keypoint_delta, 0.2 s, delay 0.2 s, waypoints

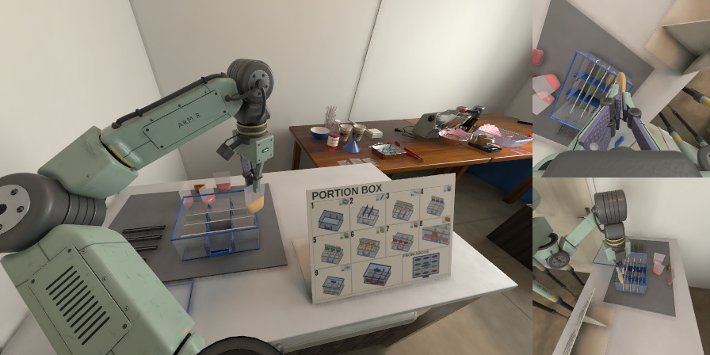R -30 299 366, 0 100 0, 67 0 -74, 2. Base. Camera 541, 0 60 80, 100 0 0

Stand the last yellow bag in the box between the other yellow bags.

R464501501503500502497500498 B500501500
